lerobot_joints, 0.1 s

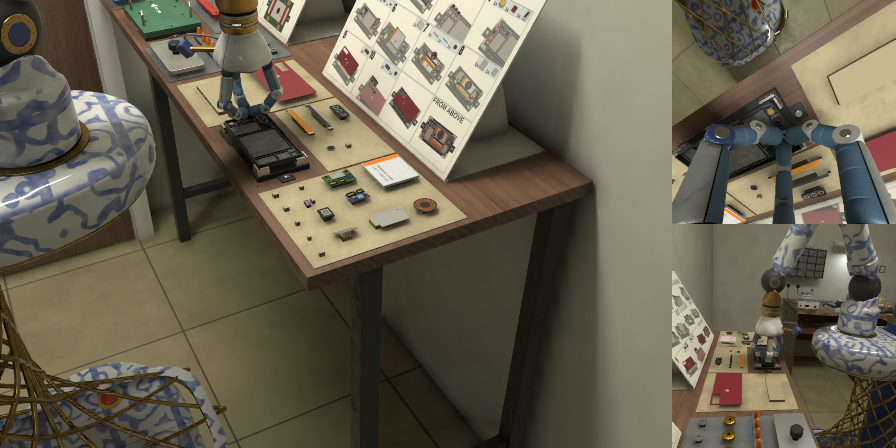R joints -27 29 -14 128 16 25 -30, 404 86 833, 0 0 -100, 87 49 0, 5, tips 0 -10 133, 9 5 133, -9 5 133. Torso joints 526. Base. Camera 36 -980 1436, 36 72 -60, 89 -45 -2
{"j1.pos": -26.7, "j2.pos": 28.9, "j3.pos": -14.1, "j4.pos": 127.9, "j5.pos": 15.7, "j6.pos": 24.9, "j7.pos": -29.6, "grip.pos": 3, "thumb_x.pos": 0.0, "thumb_y.pos": -10.4, "thumb_z.pos": 132.8, "index_x.pos": 9.4, "index_y.pos": 5.2, "index_z.pos": 133.1, "middle_x.pos": -8.9, "middle_y.pos": 5.0, "middle_z.pos": 133.4, "t1.pos": 525.6, "forward.pos": 0.0, "left.pos": 0.0, "turn_left.pos": 0.0}

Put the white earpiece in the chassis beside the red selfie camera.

{"j1.pos": -26.4, "j2.pos": 29.3, "j3.pos": -13.8, "j4.pos": 127.9, "j5.pos": 15.9, "j6.pos": 24.5, "j7.pos": -29.8, "grip.pos": 0, "thumb_x.pos": 0.0, "thumb_y.pos": -3.9, "thumb_z.pos": 128.3, "index_x.pos": 1.4, "index_y.pos": 1.2, "index_z.pos": 127.0, "middle_x.pos": 0.1, "middle_y.pos": 0.0, "middle_z.pos": 126.4, "t1.pos": 525.6, "forward.pos": 0.0, "left.pos": 0.0, "turn_left.pos": 0.0}
